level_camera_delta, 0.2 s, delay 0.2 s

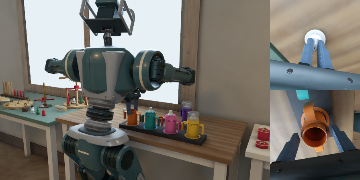R -15 384 1312, 0 100 0, -52 0 -86, 68. L -301 447 1668, 1 100 2, 27 2 -96, 10. Base. Camera 483, 0 19 98, 100 0 0

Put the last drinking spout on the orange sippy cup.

R500483500500500500501 L504484494500501500497 B500500500
